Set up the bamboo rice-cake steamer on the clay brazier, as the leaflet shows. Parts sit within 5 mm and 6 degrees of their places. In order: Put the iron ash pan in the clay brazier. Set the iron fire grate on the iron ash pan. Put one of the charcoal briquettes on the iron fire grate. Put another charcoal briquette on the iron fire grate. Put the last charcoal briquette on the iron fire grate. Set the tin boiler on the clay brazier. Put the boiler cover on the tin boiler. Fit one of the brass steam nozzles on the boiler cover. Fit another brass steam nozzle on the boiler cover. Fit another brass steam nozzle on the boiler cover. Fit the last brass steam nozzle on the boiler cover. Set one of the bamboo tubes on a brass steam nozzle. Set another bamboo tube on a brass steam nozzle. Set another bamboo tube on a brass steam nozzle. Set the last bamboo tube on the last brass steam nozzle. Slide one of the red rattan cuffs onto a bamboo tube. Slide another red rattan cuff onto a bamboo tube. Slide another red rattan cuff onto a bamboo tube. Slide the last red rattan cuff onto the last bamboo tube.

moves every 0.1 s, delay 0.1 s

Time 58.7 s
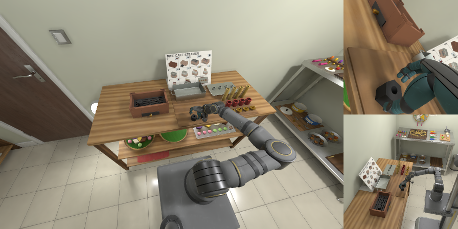C552 R540667379494600506434492574052t513507605i520571605m505571605e594607288

hold
hold
hold
hold
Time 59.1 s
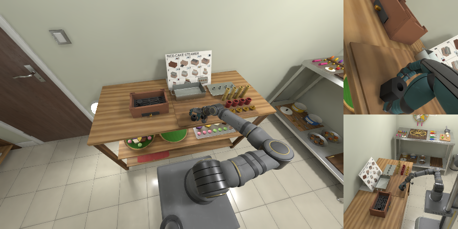C552 R540670379495600506434492575052t513507605i520571605m505571605e594609289

Rt500503500i500498500m500497500
Rt500505500i500495500m500495500
Rt500505500m500495500
Rt500505500i500495500m500495500
Rt500504500i500495500m500495500
Rt500504500i500495500m500495500
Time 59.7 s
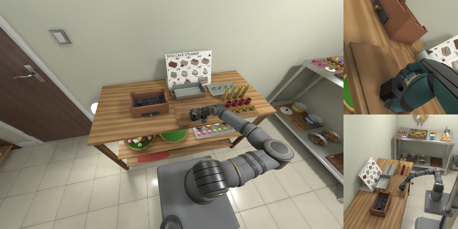C552 R540670379494600506434492575041t513512605i520566605m505565605e594609289

Rt500504500i500495500m500495500
Rt500501500i500494500m500495500
Rt500502500i500499500m500499500
Rt500507499i499498499m500498499
Rt501513498i499497499m500497498
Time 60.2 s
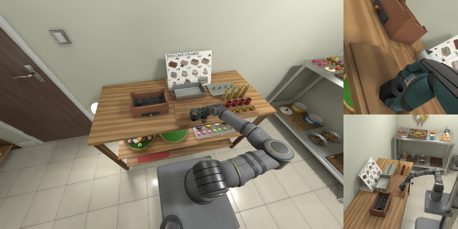C552 R540670379494600506434492575036t513513605i520561606m505561606e594609289

Ri499496499m500496498
R500498501t501512498i500494499m500494499
R499488501
R498475501e500493498
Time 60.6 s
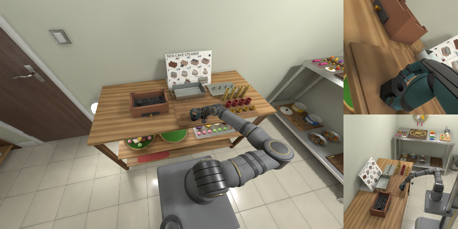C552 R540670379494600506434492575034t513515605i520562605m506562605e594608289

R495458503e499485499
R489446505e496479504
R478442511e492473512
R466444516e486471523
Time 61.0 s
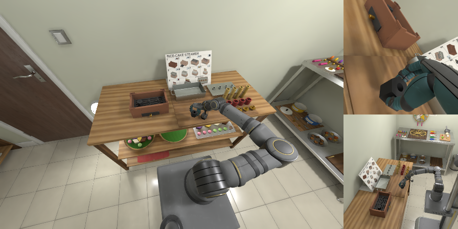C552 R538657380495600506434492575034t513515605i520562605m506561606e593604289

R454454522e480474534
R445465527e474477542
R439477529e469482546
R435485530e463485548
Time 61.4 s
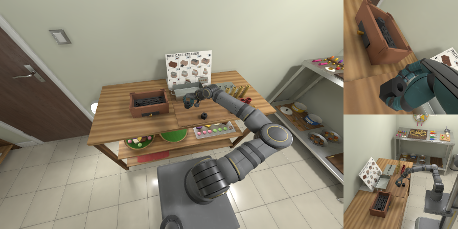C552 R524642388495600506434492575034t513515605i520562605m506562606e588596299

R433489529e460490546
R432491528
R432491526
R432491525
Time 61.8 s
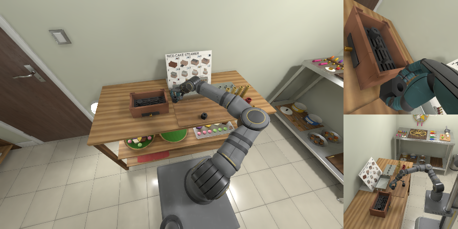C552 R502638397495600505434492575034t513515605i520562605m506562606e575591314

R431492522
R430492520e442501531
R429495518e440506527
R431500516e438510524
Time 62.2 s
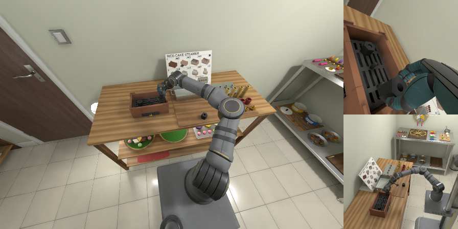C552 R479635404495600505434492574034t513515605i520562605m506562606e558590326

R437513514
R446526512
R463534508
R480534505
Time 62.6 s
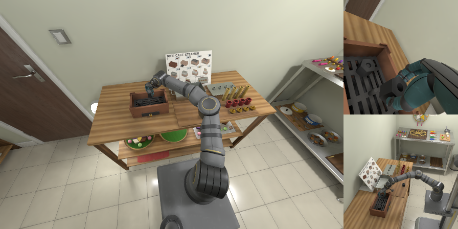C552 R459640409495600505434492575034t513515605i520562605m506562606e539594333

R493524502
R498513501
hold
hold
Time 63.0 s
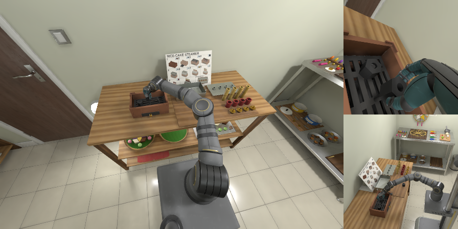C552 R456647410495600506434492575034t513515605i520562605m506562606e533598334

hold
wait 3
R502499499
hold
hold
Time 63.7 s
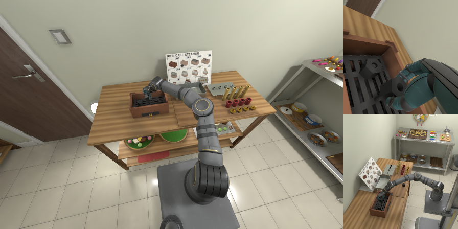C552 R456648410495600506434492575034t513515605i520562605m506562606e533598334

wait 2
R501502500500499499500
R501506501501499498500
R500510501
R500512500
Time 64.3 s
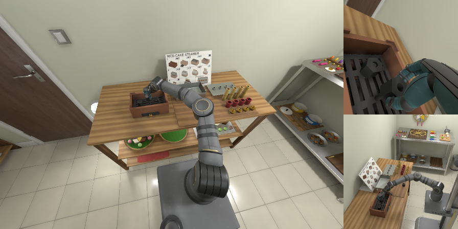C552 R456648410495600506433492574034t513515605i520562605m506562606e533598334

R500515500500500499500
R500518500m499493498
R500521500e499511502
R501521499e501512502
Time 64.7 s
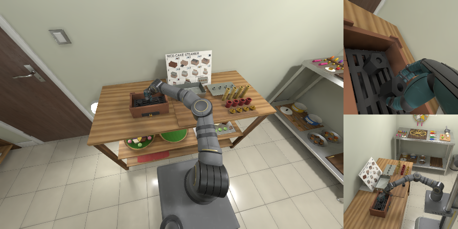C552 R456653410497600507433493574034t513515605i520562605m506561606e533600335

R501515499
hold
hold
hold
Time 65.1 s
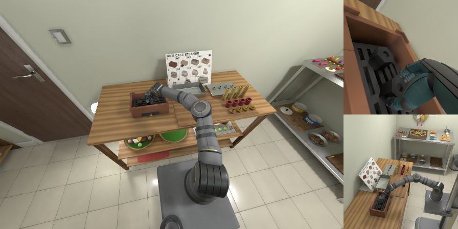C552 R456659410497600507433493574034t513515605i520562605m505561605e533602335

hold
R500500500t501506499i500497500m500497499
Rt500499500i500500501m500499500
Ri500501500m500501500
Rt500499500i500502500m500502500
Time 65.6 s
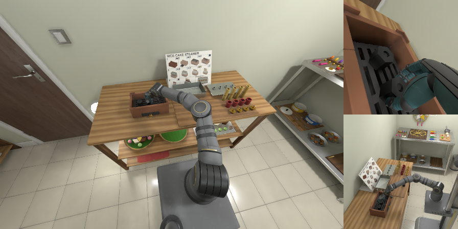C552 R456659410497600507433493574035t513514605i520562606m505561605e533603335

Rt500498500i500503499m500503500
Rt500497500i500503500m500503500
Rt500493500i500508500m500509500
Rt500495500
hold
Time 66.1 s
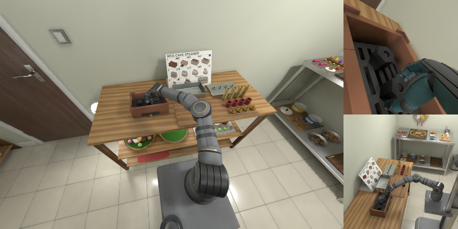C552 R456659410497600507433493574047t513509605i520568606m505568606e533603335

Rm500502500
R501493500
R501481500
R505466500
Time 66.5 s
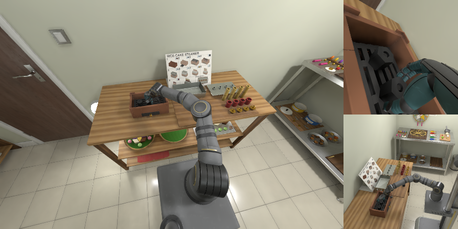C552 R456658410497600507433493574052t513507605i520571606m505572606e533602335

R511452500
R525450499
R542457498e536480491
R557473497e549487488
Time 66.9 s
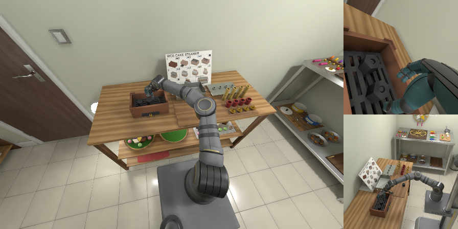C552 R461644410497600507433493574052t513507605i520571606m505572606e536596334

R566490496500500501500e555494486
R569503496e555499483
R570511494e554504480
R570514492e551507478
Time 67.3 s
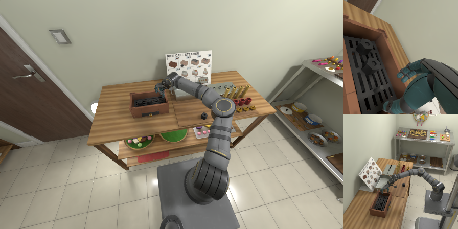C552 R481641409496600507433492574052t513507605i520571606m505572606e552593329

R570515489e549508475
R569516487499501500500e547509471
R568516484e544511469
R567516481
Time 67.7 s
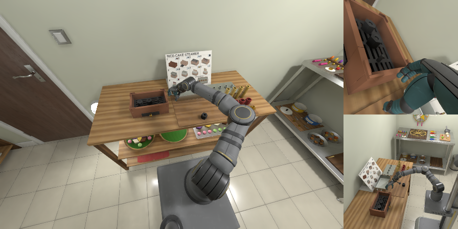C552 R504646405496600507434492574052t513507605i520571606m505572606e569596321

R567515479499500501500
R566514476
R565514474
R564514473e530516457
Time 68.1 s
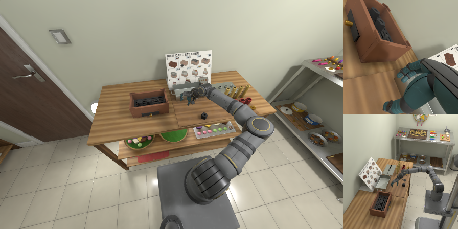C552 R526651398495600507434491574052t513507605i520571606m505572606e582599309

R564515472e526519458
R563515472e522519458
R561515472e518519459
R553515476
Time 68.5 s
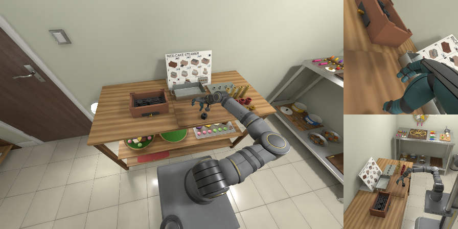C552 R547656389495600507434491574052t513507605i520571606m505572606e591605295

R540517482
R526516489
R513511494
hold
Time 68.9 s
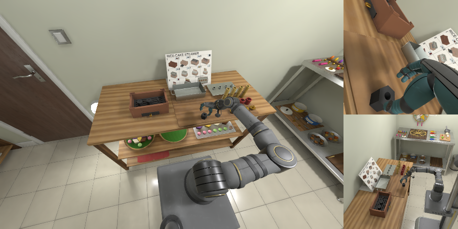C552 R560661383495600507434491574052t513507605i520571606m505572606e595610286

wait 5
R499500501
hold
R499500501
hold
hold
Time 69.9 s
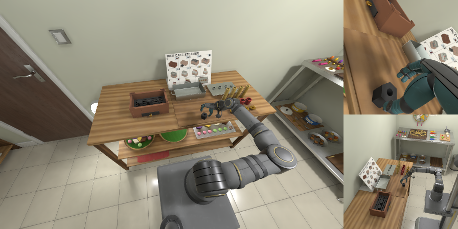C552 R560662382495600506434492574052t513507605i520571606m505572606e595611285

R499508502
R500517503
R500523503
R500523501
R499517500
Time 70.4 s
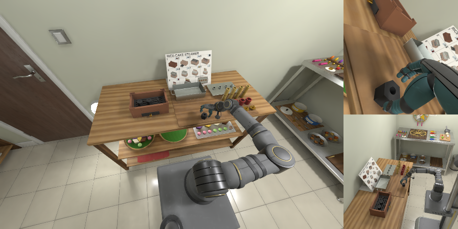C552 R560666383495600506434492574052t513507605i520571606m505572606e595612286

hold
hold
hold
hold
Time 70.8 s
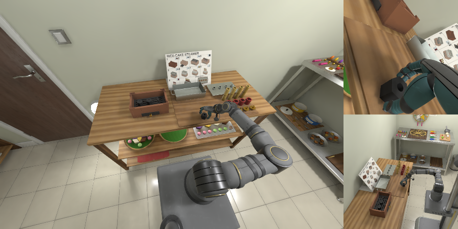C552 R560670383495600506434492574052t513507605i520571606m505572606e595614286

Rt500503500i500498500m500497500
Rt500505500i500496500m500495500
Rm500495500
Rt500504500i500495500m500495500
Rt500504500i500495500m500494500
Rt500504500i500495500m500494500
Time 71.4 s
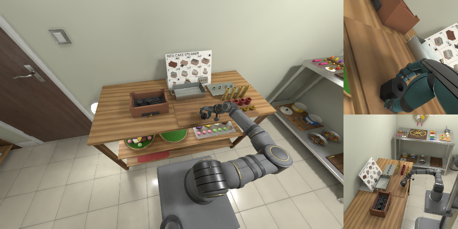C552 R560670383495600506434492574043t513511605i520567606m505567606e595614286

Rt500504500i500494500m500494500
Rt499504500i500494500m500497500
Rt499499500i500497500m500500499
Rt500505499i499498499m500497499
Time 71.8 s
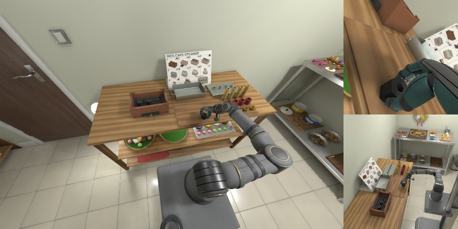C552 R560670383495600506434492574035t513514605i521562606m505562606e595614286

Rt501509498i499497499m500495498
Rt502513498i499496499m500494499
R499498501i499495499
R497489502t501512498i499494499m500494498e500498500
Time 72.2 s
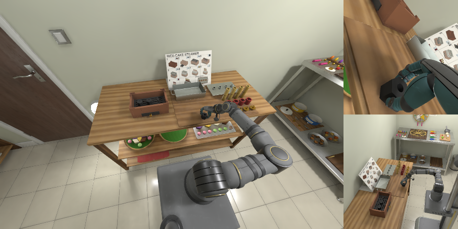C552 R560670383495600506434492574034t513515604i520561605m505561605e595614286

R492480505e499494504
R478474512
R464472519
R451473525
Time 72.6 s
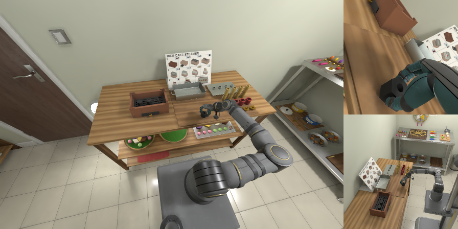C552 R558665384495600506434492574034t513515604i520561605m505561605e594612288

R444474528
R441475529e479482541
R440475530
R440475528
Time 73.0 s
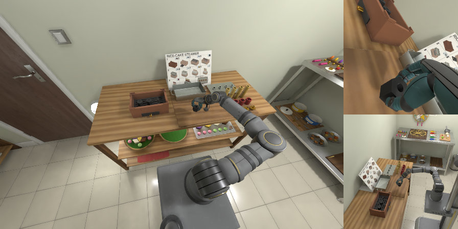C552 R541657393495600506434492574034t513515604i520561605m505561605e589605299

R440474527
R439474524
R438473523e463486535
R437473520e461488533
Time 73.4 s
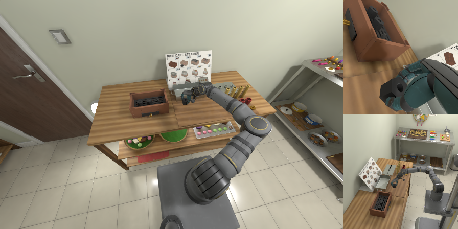C552 R521649402495600506434492574034t513515604i520561605m505561605e580599312

R437472518
R437473515
R436474513
R435480512
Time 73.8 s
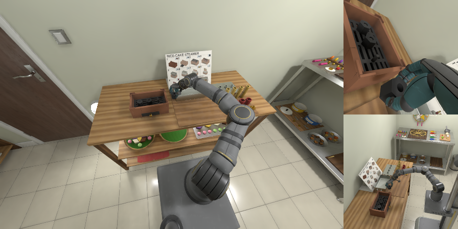C552 R501640408495600506434492574034t513515604i520561605m505561605e566595323

R435489511e450499521
R443508509
R455526507
R472534504
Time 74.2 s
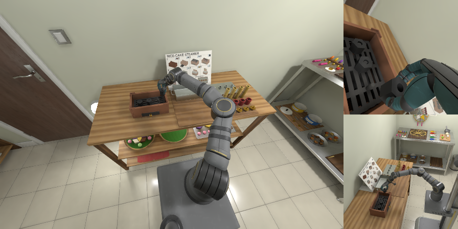C552 R480636412495600506434492574034t513515604i520561605m505561605e550593330

R485534502
R494523501t499512498i500495499m500494499
hold
R500504500
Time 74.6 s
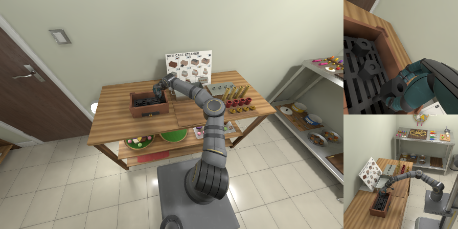C552 R473646413495600506434492575034t513515604i520561605m505561605e545598333

hold
hold
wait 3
R501499499t502512498
hold
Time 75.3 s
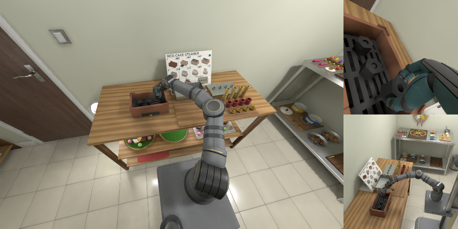C552 R473648413495600506434492574034t512515604i520561605m506561606e545598333

hold
R501499500
hold
hold
R500502500501499499500
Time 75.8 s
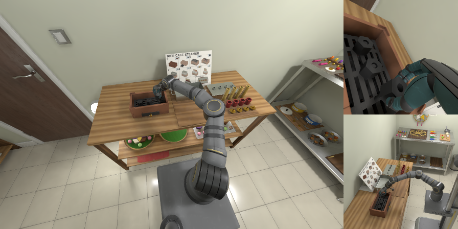C552 R473647413495600506434492574034t513515604i520561605m506561606e545598333

R500506501501498498500
R500510501
R500512501
R500515500
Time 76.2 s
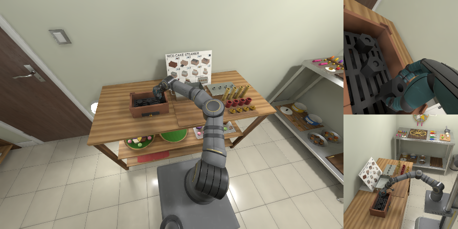C552 R473650414497600507432492573034t513515604i520561605m506561606e545598333

R500518500e502511501
R501521499
R501522500
R501516500
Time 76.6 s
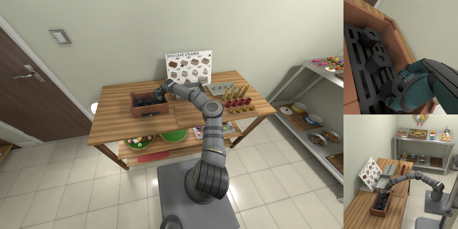C552 R473656414497600507432493573034t513515604i520561605m506561606e545601334

R500509500
hold
hold
hold
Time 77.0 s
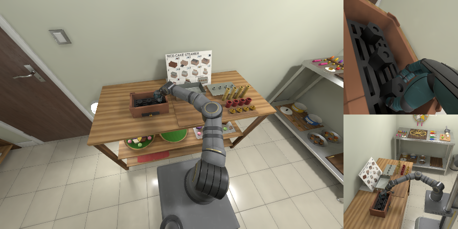C552 R473659414497600507432492573034t513515604i520561605m506561606e545603334

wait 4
R500501500t501506499i500497499m499497499
Rt500501500i500499500m500499500
Rt500499500i500501500m500501500
Rt500499500i500502500m500502500
Rt500498500i500503500m500503500
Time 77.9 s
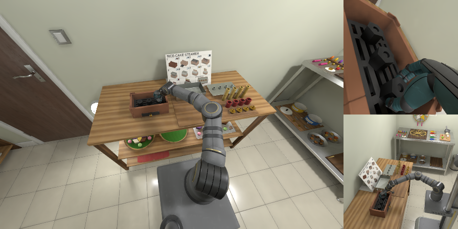C552 R473659414497600507432492573036t513513604i520562605m505561606e545603334

Rt500497500i500503500m500503500
Rt500492500i500508500m500509500
Rt500495500
hold
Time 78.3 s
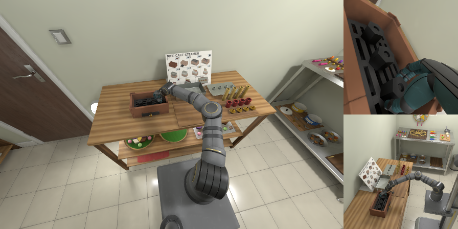C552 R473660414497600507432493573047t513508605i521568605m505568606e545603334

hold
R501493500
R501483500
R504469501501501500500
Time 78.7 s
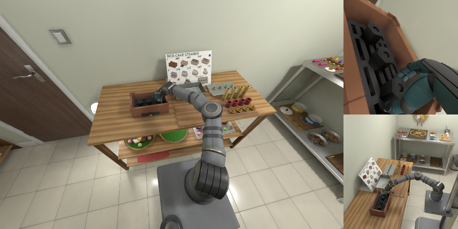C552 R473659414497600507432492573052t513507604i521571605m505572606e545603334

R510457503502502501500
R522456507503505502500
R539465511505509503500e526484489
R552481515507512504500e533490487
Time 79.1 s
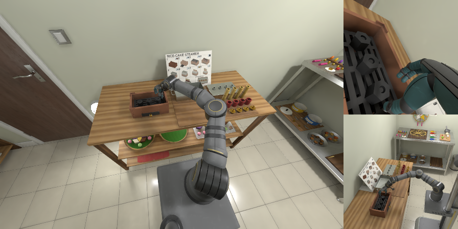C552 R477646415496599510435490575052t513507604i521571605m505572606e547598332

R560495517508513505500e537495485
R562505518508514505500e535498484
R563511517508514505500
R564513516508514505500
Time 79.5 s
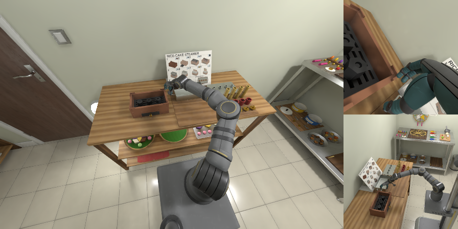C552 R496644421493598519448480583052t513507604i521571605m505572606e558595328

R564513515508514505500
R565513513508514505500e525502485
R564513512508514505500e523503485
R563514511508514505500e523509486
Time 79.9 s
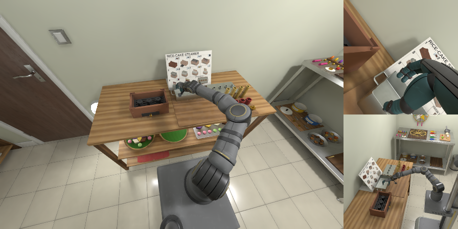C552 R517648426491595529463469588052t513507604i521571605m505572606e567594323

R560514510508514505500e522515487
R551516508507512504500
R539517506505509503500
R525514504503506502500
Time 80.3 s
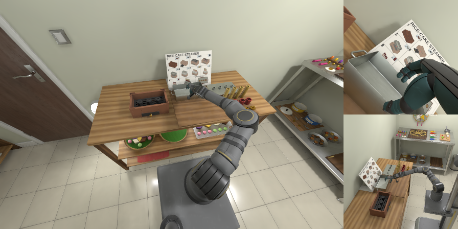C552 R535653429491592539478460589052t513507604i521571605m505572606e574599318

R513509502
hold
R502501501
hold
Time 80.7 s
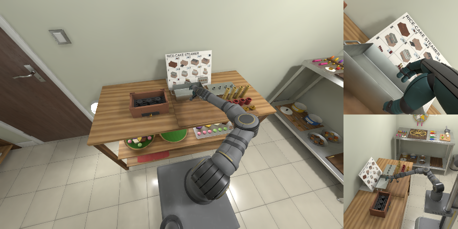C552 R540656430492591541482458589052t513507604i521571605m505572606e576603317

hold
R500509501t500504500i499497500m500497500
R501519501t500506500i499495500m500491500
R501528501i500495500m500489500
R501531501t500505500i500495500m500494499
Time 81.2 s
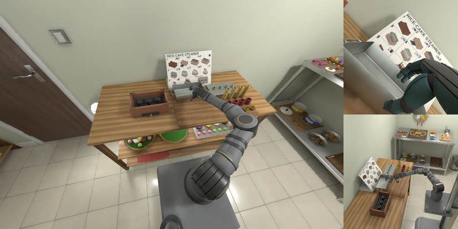C552 R540659430492591541482458589047t513510604i520569605m505569606e576605317

R501531500t500504500i500495500m500496499
R501528500t500504500i500495500
R500519500t500504500m500499500
R500510500t500502500i500499500m500499500
